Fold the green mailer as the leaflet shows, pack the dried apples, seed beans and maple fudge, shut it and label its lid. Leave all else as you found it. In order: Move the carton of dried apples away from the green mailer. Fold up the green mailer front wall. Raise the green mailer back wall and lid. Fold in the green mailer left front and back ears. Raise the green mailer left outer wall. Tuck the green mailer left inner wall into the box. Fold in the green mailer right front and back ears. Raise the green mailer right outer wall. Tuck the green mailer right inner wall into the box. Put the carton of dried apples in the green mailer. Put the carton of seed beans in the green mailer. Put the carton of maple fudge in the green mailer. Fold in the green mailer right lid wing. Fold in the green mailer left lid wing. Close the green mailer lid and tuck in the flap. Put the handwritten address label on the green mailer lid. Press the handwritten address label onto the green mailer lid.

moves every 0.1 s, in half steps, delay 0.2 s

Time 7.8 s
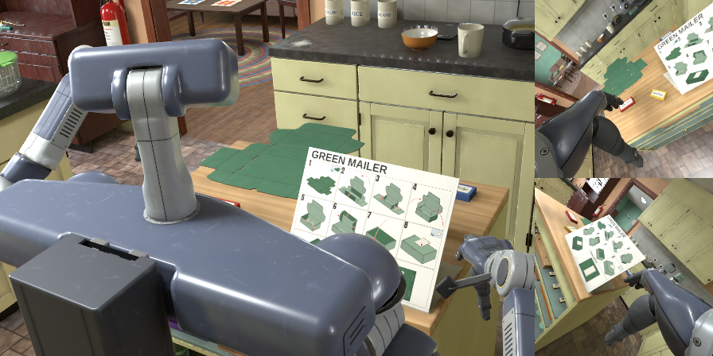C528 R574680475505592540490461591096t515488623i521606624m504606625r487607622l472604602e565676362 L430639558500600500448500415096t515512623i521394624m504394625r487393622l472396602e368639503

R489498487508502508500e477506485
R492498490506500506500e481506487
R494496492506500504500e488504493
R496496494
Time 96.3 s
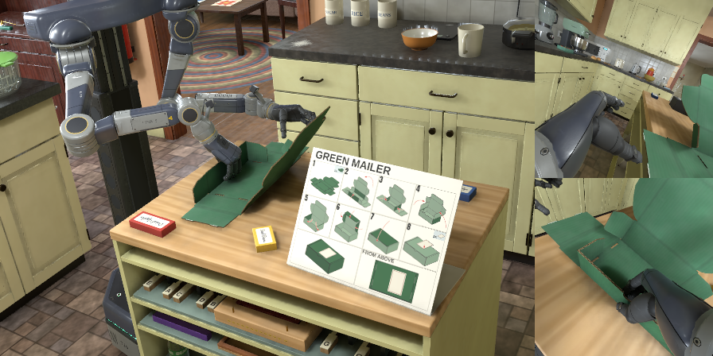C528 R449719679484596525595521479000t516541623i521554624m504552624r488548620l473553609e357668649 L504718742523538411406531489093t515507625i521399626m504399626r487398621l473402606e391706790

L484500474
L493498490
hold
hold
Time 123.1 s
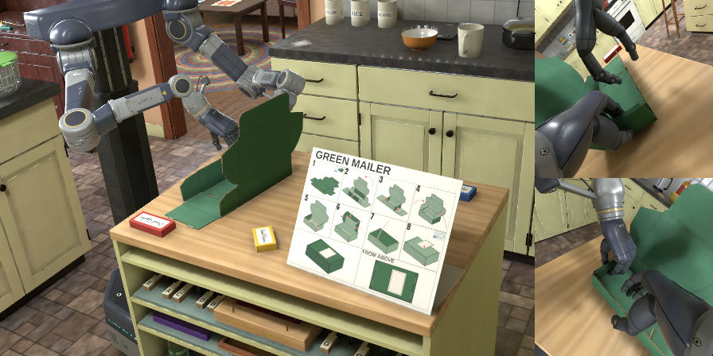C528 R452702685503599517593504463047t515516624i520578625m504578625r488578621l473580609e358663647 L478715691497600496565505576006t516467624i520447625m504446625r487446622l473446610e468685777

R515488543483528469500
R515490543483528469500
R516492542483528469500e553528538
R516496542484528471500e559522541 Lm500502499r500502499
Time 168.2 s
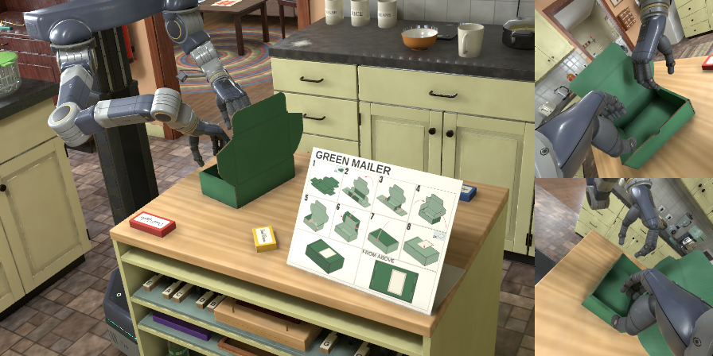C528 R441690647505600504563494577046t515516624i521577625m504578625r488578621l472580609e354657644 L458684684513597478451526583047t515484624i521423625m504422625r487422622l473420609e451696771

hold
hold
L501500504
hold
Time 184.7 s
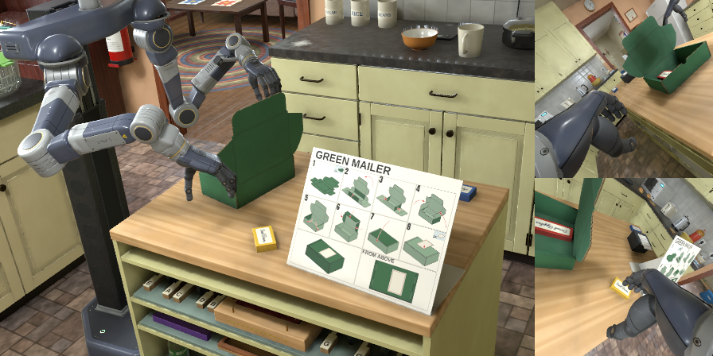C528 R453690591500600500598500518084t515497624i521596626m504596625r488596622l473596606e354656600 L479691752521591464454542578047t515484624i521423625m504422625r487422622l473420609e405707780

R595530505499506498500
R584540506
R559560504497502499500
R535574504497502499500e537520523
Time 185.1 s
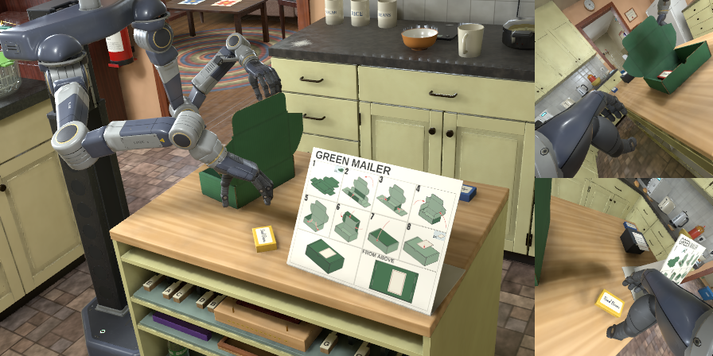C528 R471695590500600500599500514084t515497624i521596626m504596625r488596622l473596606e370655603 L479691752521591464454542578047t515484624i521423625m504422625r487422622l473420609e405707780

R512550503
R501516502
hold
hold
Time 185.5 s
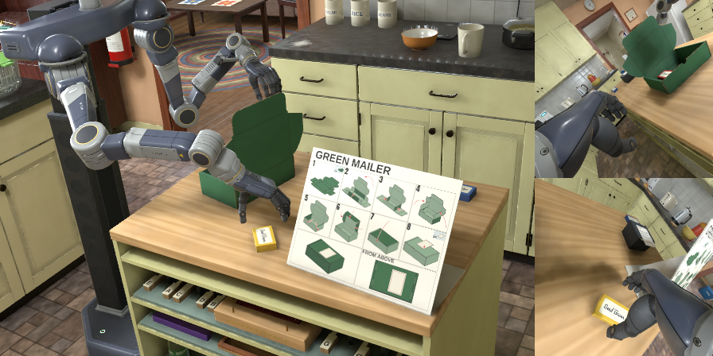C528 R478707591500600500599500513084t515497624i521596626m504596625r488596622l473596606e379658607 L479691752521591464454542578047t515484624i521423625m504422625r487422622l473420609e404707780

R496528502500498500500t500505500i500497500m500496500r500496500l500495502
R496556502m500495500r500495500
R499560503500498500500t500505500i500497500m500495500r500495500
R499544503t500504500i500497500m500496500r500496500l500498501
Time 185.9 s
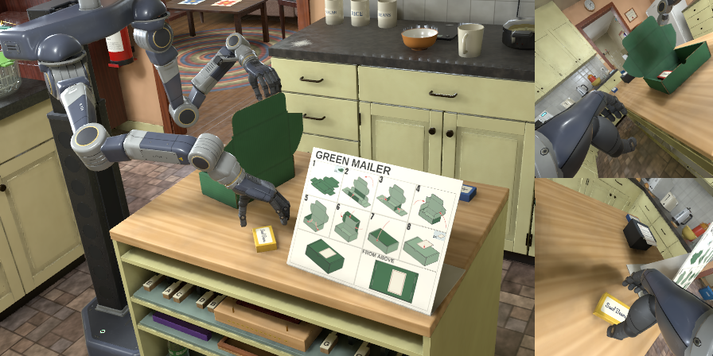C528 R478711591500600500599500514079t515500624i521594626m504594625r488594622l473594607e379659608 L479691752521591463454542578047t515484624i521423625m504422625r487422622l473420609e404707780

R496524502i500497500
Ri500497500
Rt500503500i499500500
Rt500509500i499498500m500497500
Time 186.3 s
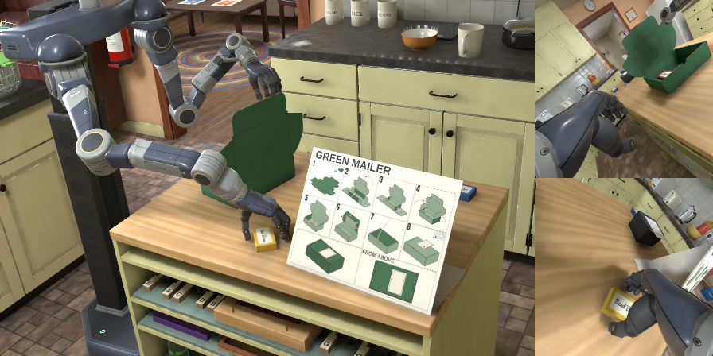C528 R478720591500600500599500515071t515504624i521591626m504589625r488589622l473591609e380664610 L479691752521591464454542578047t515484624i521423625m504422625r487422622l473420609e404707780

Rt500504500i500497500m500495500r500496500l500496501
Rt500504500m500495500r500495500l500495501
Rt499504500i500497500m500495500r500495500l500495500
Ri500497500m500495500r500495500l499496500
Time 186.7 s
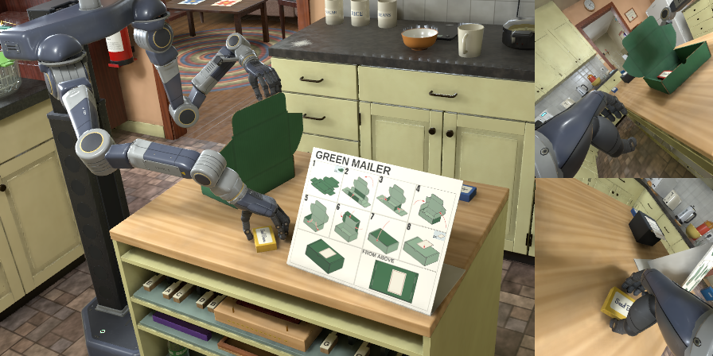C528 R478720591500600500599500515062t516510624i521588626m504586625r488587622l473588609e380664610 L479691752521591464454542578047t515484624i521423625m504422625r487422622l473420609e404707780

Ri500497500m500495500r500495500l499497500
Rt500503500i500497500m500495500r500495500l500496500
Rt500503500i500496500m500495500r500495500l500496500
Rt500504500i500496500m500495500r500495500l500496500
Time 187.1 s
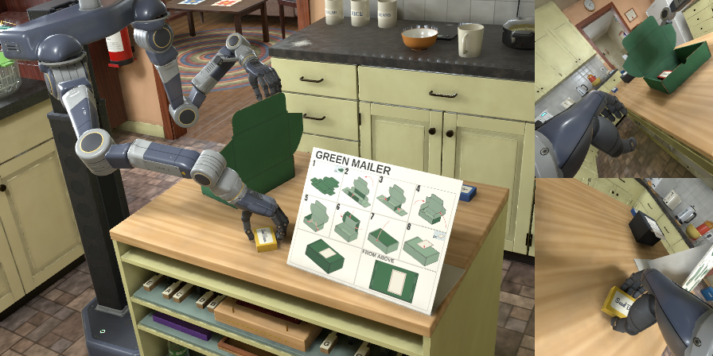C528 R478720591500600500599500515053t515514624i521584626m504580625r488581622l472583610e380664610 L479691752521591464454542578047t515484624i521423625m504422625r487422622l473420609e404707780

Rt500499500i500496500m500499500r500495500l500496500
Ri500495500r499500500l500496500
Ri500495500r500501500l500496500
Ri500494500l500496500
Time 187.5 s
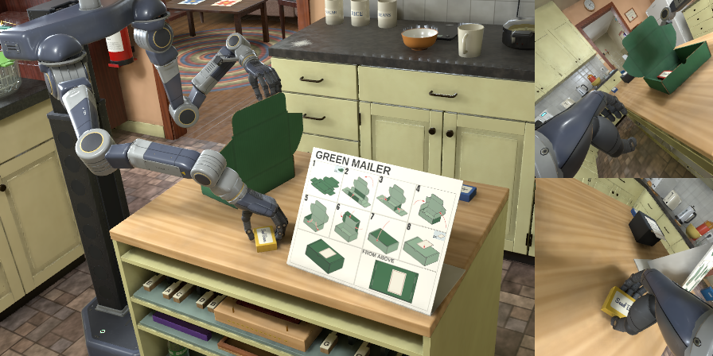C528 R478719591500600500599500515050t515514625i521580626m504577626r488576622l473578609e380664610 L479691752521591464454542578047t515484624i521423625m504422625r487422622l473420609e404707780

Ri500494500l500496500
Rt500507499i500497499m500498499r500499500l500498500
Rt501514498i500495499m500496499
Rt502521497i500492498m500495499r500498500
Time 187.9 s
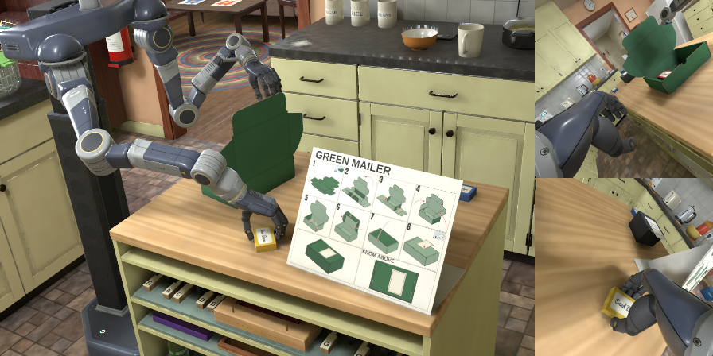C528 R478719591500600500599500515049t515512625i521575626m504577626r488577622l473573609e380664610 L479691752521591464454542578047t515484624i521423625m504422625r487422622l473420609e404707780

Rt501518497r500498500
Rt501518497i500489498m500494499l500499500
R498492501m500493499r500497499
R498456501
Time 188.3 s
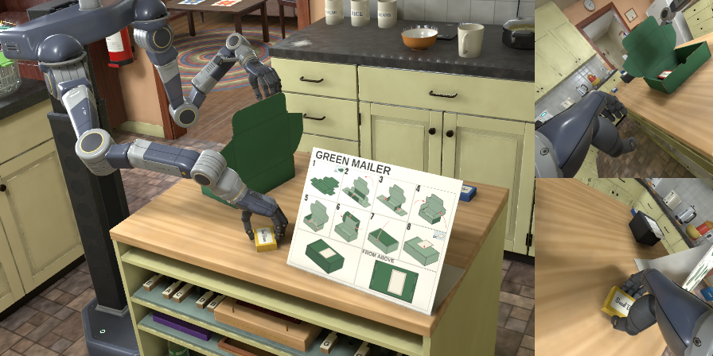C528 R478720591500600500599500515045t515516624i521576626m504576625r488576622l473572609e380664610 L479691752521591464454542578047t515484624i521423625m504422625r487422622l473420609e404707780

R494416501e491462480
R480404500500498500500e479458474
R463416501500494500500e467470476
R441434501500490500500
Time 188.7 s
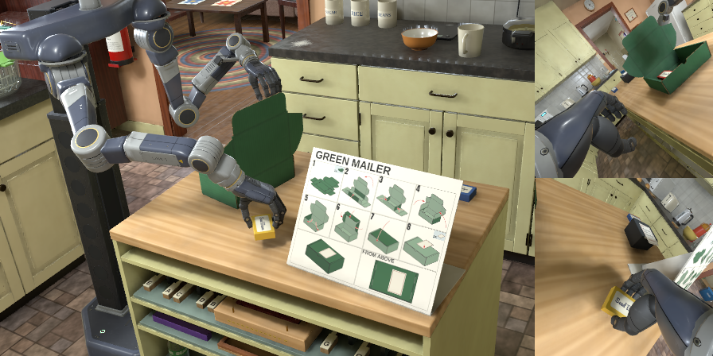C528 R477708591500600499599500515045t516516624i521576625m504575625r488575621l473572609e378660608 L479691752521591464454542578047t515484624i521423625m504422625r487422622l473420609e404707780

R423448500502488499500
R410456499502488499500
R404464502501486502500e425502486
R406470510501484502500e428502491
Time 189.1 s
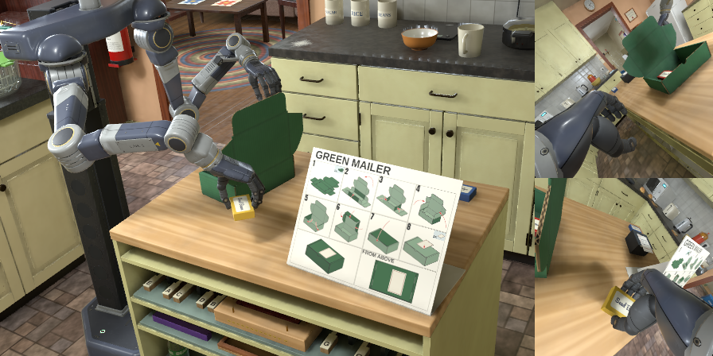C528 R463694590501600499598500522045t516516624i521576625m504575625r488575621l473572609e367656602 L479691752521591463454542578047t515484624i521423625m504422625r487422622l473420609e405707780

R413476522501484502500e433506498
R424484541500484500500e440514503
R432492559502484499500e444518508
R442500575503484501500e452520511
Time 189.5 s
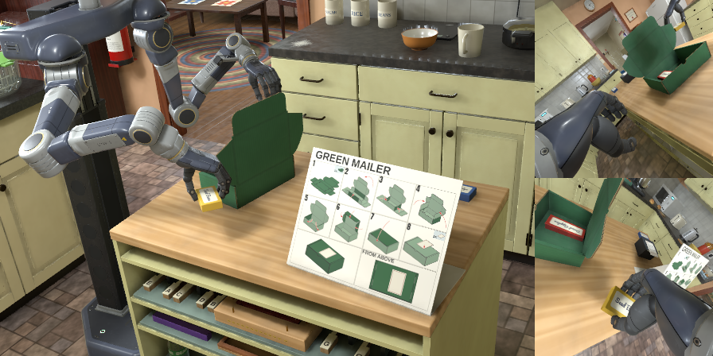C528 R444688593500600499594500533045t516516624i521576625m504575625r488575621l473572609e350658601 L479691752521591464454542578047t515484624i521423625m504422625r487422622l473420609e404707780

R449506587501484502500e460524514
R453510594501484502500t499518497i499489498m501494498e465526516
R457510594501484502500e472524515
R467510592502486499500e482520513
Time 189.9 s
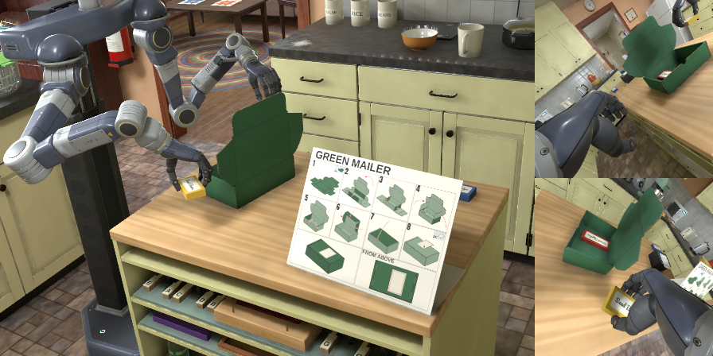C528 R431689613500600499589500545045t516516624i521575625m504575625r488575621l473572609e336664604 L479691752521591464454542578047t515484624i521423625m504422625r487422622l473420609e404707780

R481510590502486499500e495516509
R502508582501484502500e522508499
R526506576501484502500e547502492
R551506569502484499500e570496490
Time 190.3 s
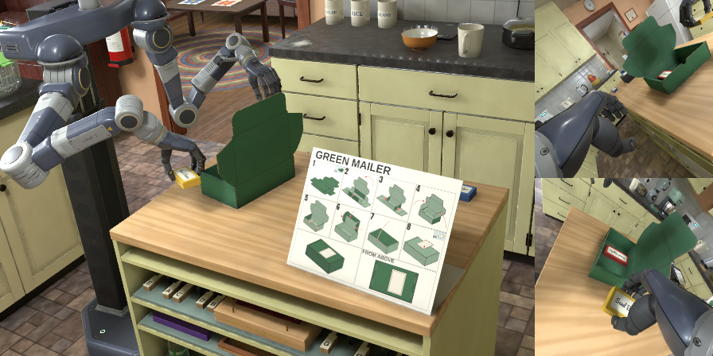C528 R426692630500600499584500554045t515515624i521575625m504575625r488575621l473572609e334667606 L479691752521591464454542578047t515484624i521423625m504422625r487422622l473420609e405707780

R570506563500484500500
R579506558500486500500
R584504559499486498500
R586502558501486497500e602484511
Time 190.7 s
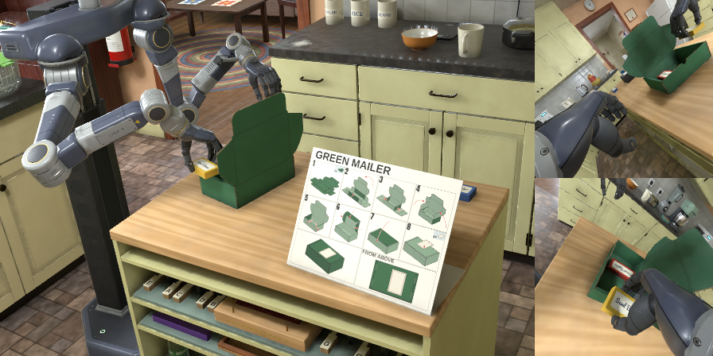C528 R439693644499600499577501563045t515515624i521575625m504575625r488575621l473572609e348666604 L479691752521591464454542578047t515484624i521423625m504422625r487422622l473420609e405707780

R579502554501486497500e593482515
R548502533499492498500
R514500511
hold
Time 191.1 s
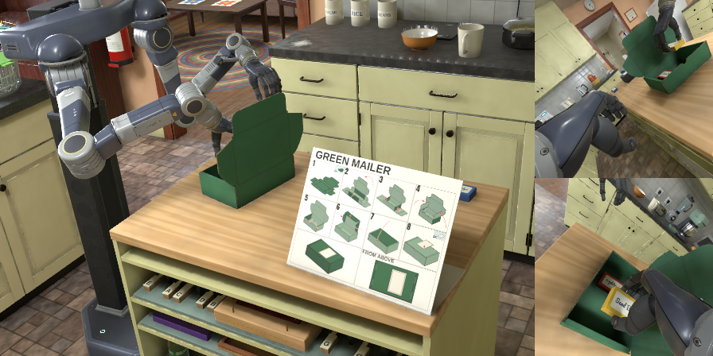C528 R457694656500600500570500571045t515516624i521575625m504575625r488576621l473572609e370663606 L479691752521591464454542578047t515484624i521423625m504422625r487422622l473420609e404707780

hold
hold
hold
hold
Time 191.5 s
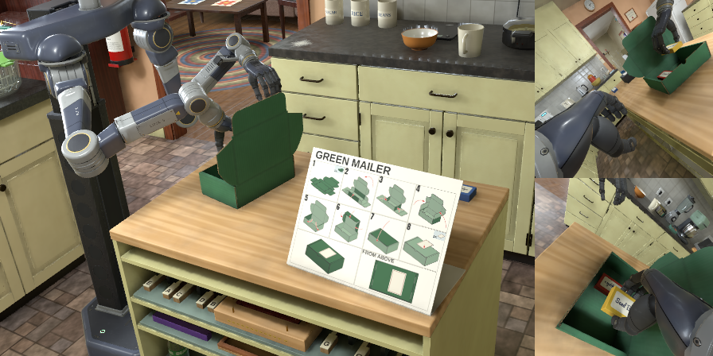C528 R457694656500600499570500571045t515515624i521575625m504575625r488576621l473572609e372662606 L479691752521591464454542578047t515484624i521423625m504422625r487422622l473420609e405707780

hold
R497498499
hold
hold
hold
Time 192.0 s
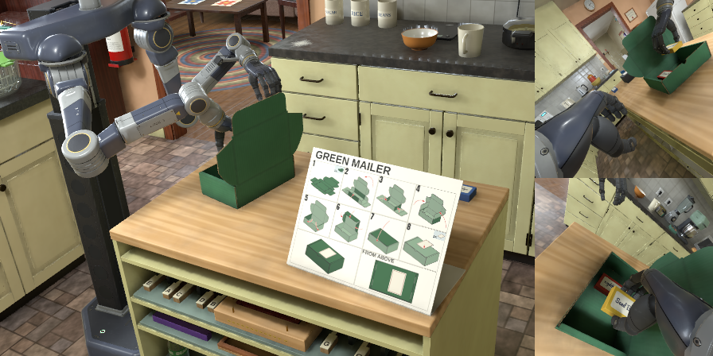C528 R458694656500600499570500571045t515515624i521575625m504575625r488576621l473572609e372663606 L479691752521591463454542578047t515484624i521423625m504422625r487422622l473420609e405707780

R498540501
R498580501
R498596501500498500500
R498588501e486538517
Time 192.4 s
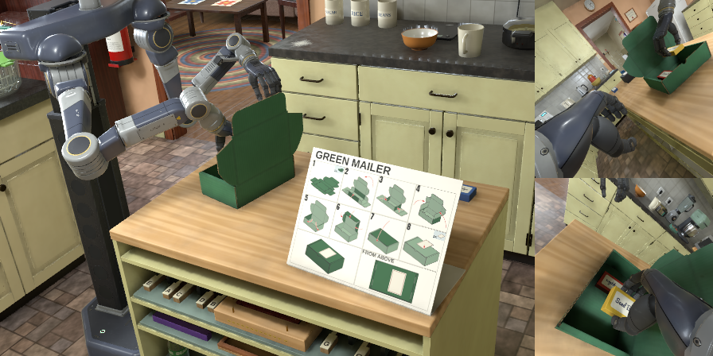C528 R458703656500600500570500571045t515515624i521575625m504575625r488576621l473572609e371667608 L479691752521591463454542578047t515484624i521423625m504422625r487422622l473420609e405707780

R498564501e490524511
R497538499e494516507
R498516501
hold
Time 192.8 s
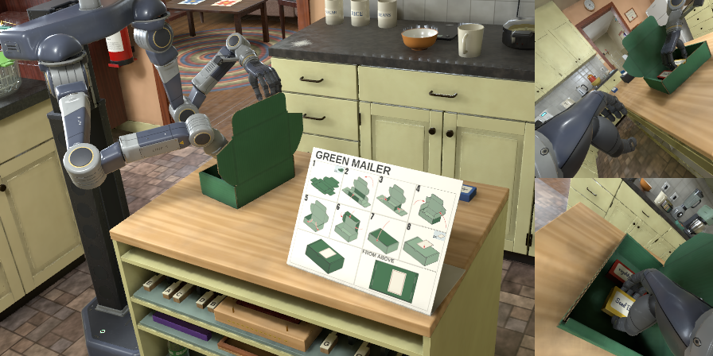C528 R458717656500600500570500572045t515515624i521575625m504575625r488576621l473572609e369673611 L479691752521591464454542578047t515484624i521423625m504422625r487422622l473420609e405707780

R498498501
hold
Rt500514498i500492499m500495499r500499500
Rt500505500i500497500m500498500
Rt500499500i500501500m500501500r500501500l500501500
Rt500498500i500502500m500502500r500502500l500503500
Rt500497500i500504500m500504500r500504500l500504500
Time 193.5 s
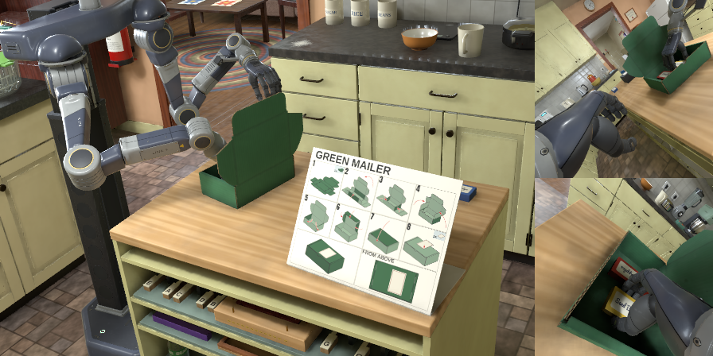C528 R458719656500600500570500572047t515514624i521576626m504576625r488576621l473572609e368674611 L479691752521591464454542578047t515484624i521423625m504422625r487422622l473420609e405707780

Rt500496500i500504500m500505500r500505500l500505500
Rt500496500i500506500m500506500r500506500l500512500
Rt500498500i500504500
hold
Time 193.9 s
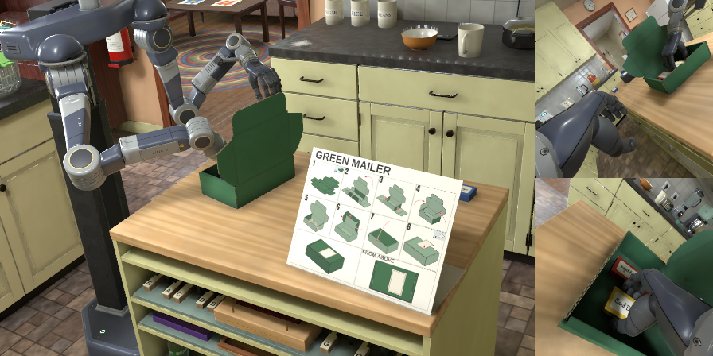C528 R458719656500600500570500572055t515511624i521580626m504580625r487580621l473577610e368674611 L479691752521591464454542578047t515484624i521423625m504422625r487422622l473420609e405707780

hold
R498496501t500501500
R498478501
R498458501
R498442501
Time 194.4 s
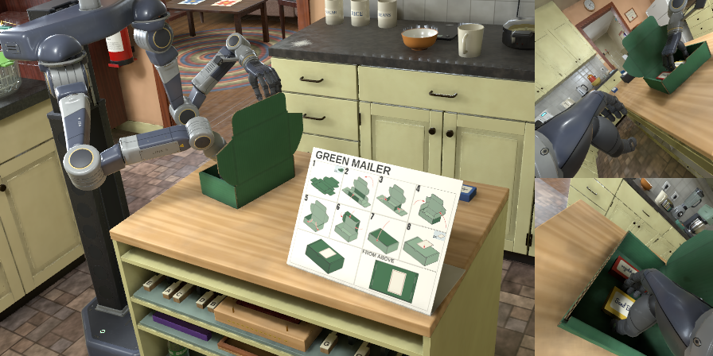C528 R458718656500600500570500572059t515509624i521583626m504583625r487584621l473586609e368674611 L479691752521591464454542578047t515484624i521423625m504422625r487422622l473420609e405707780

R498434501
R498426501e515460484
R498428501e515458484
R498454501
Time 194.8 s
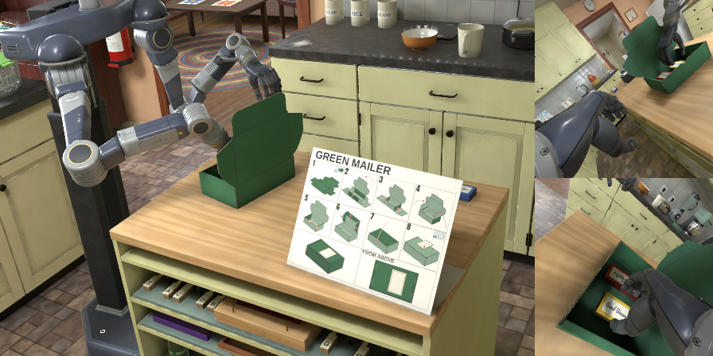C528 R458707656500600499570500572058t515510624i521583626m504583625r487584621l473586609e370670609 L479691752521591463454542578047t515484624i521423625m504422625r487422622l473420609e405707780

R498484501
hold
hold
R476492491507518490500 L498496477503500501500t500508500i500491500m500491500r500491500l500491500
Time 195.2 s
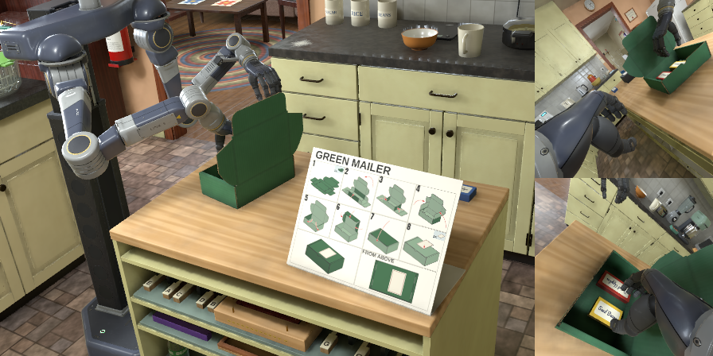C528 R458697656500600499570500572058t515510624i521583626m504583625r487584621l473586609e372664607 L479691752521591463454542578047t515484624i521423625m504422625r487422622l473420609e405707780

R454482481511534480500 L496494452t500517500i500483500m500483500r500482500l500485498
R444478477513540475500 L493490442503500501500t500517500i500483500m500484500r500483500l500486497
R444478477513540475500 L493490442505500502500
R445478481513538476500 L496492443505500502500
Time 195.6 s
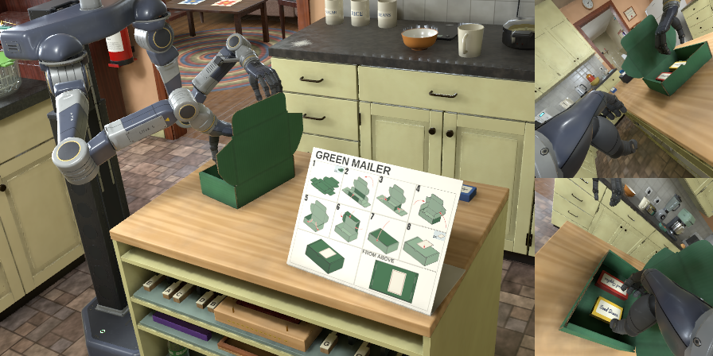C528 R453695654508600503578492562058t515510624i521583626m504583625r487584621l473586609e362668606 L479691747520591465454541579063t515492624i521414625m504414625r487413622l472410609e405707779

R448480482513538476500e397554549 L498494444503500503500t500501500
R448480482513540476500 L499494445503500503500
R451480483512536479500 L498492448503498501500
R469486490508522488500 L497494469
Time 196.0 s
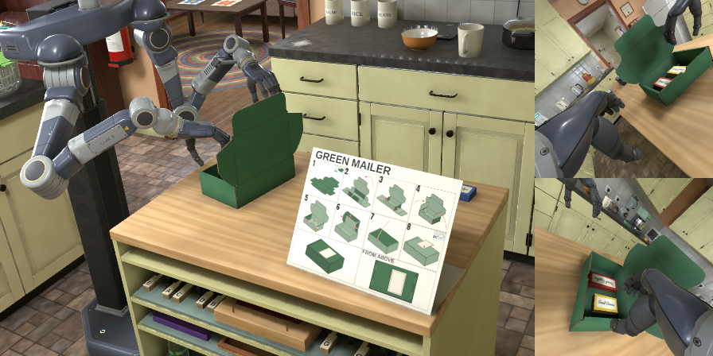C528 R442691649528596507589471535058t515510624i521583626m504583625r487584621l473586609e338681614 L478689734518593468453537580084t515503624i521404625m504405625r487404622l472403606e407707779

L498498490500500500500
R500500500500500500500
hold
hold
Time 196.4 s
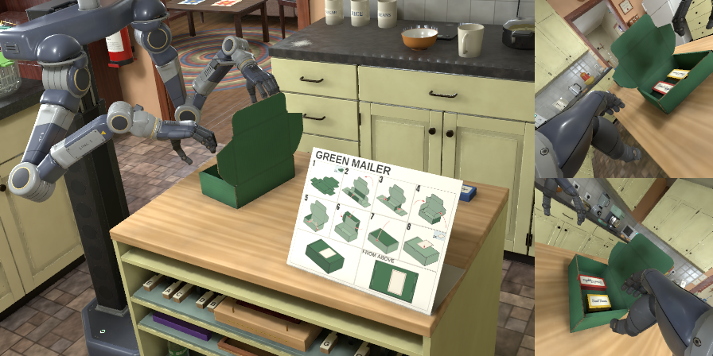C528 R436688647539592507590460516058t515510624i521583626m504583625r487584621l473586609e326689625 L478688727518594470452535580083t515503624i521404625m504405625r487404622l472403606e410706778

hold
hold
R496498502 L496498502
hold
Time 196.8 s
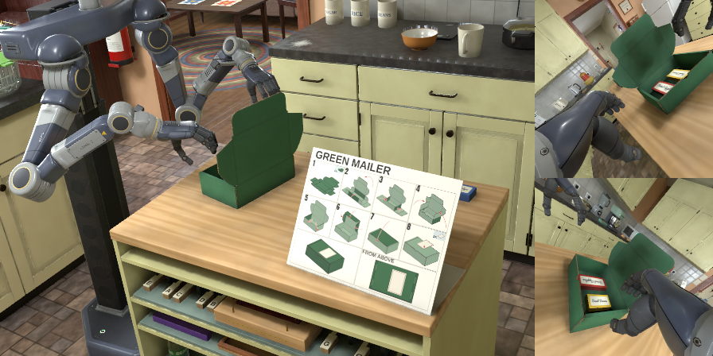C528 R436688647539592507590460517058t515510624i521583626m504583625r487584621l473586609e326689625 L478689727518594469452535581083t515503624i521404625m504405625r487404622l472403606e410706778

hold
hold
B500505499
B500514497
B499525496
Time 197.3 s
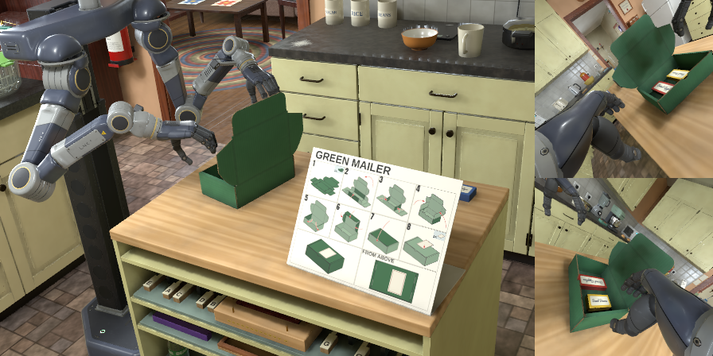C528 R436688647539592507590460517058t515510624i521583626m504583625r487584621l473586609e326688625 L478688727518594469452535581083t515503624i521404625m504405625r487404622l472403606e410707778

B499534494
B498543493
B498551491
B498557490
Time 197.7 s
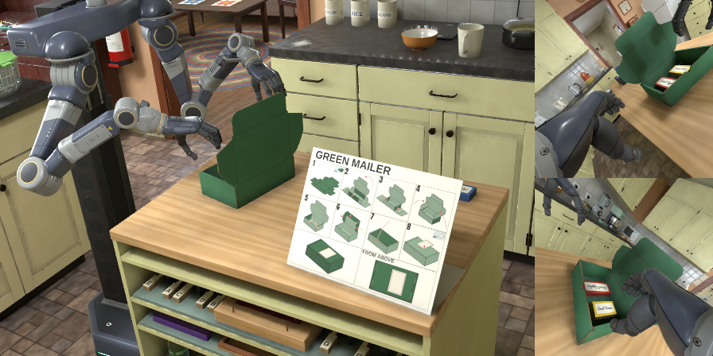C528 R439688656539592507590460515058t515510624i521583626m504583625r487584621l473586609e328689634 L482688736517594469454535581083t515503624i521404625m504405625r487404622l472403606e414707787

B499561489
B499565488
B498567488
B498567488
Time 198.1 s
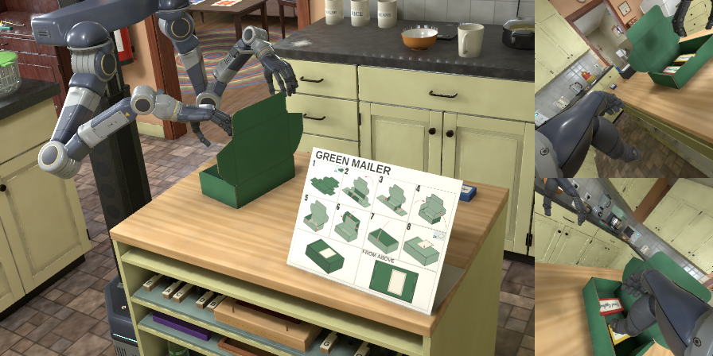C528 R447688677540592505591460513058t515510624i521583626m504583625r487584621l473586609e335689658 L493688755516594469456535583083t515503624i521404625m504405625r487404622l472403606e425707807

R497498504 L497498504 B498566488
B499563489
B499559490
B498553491
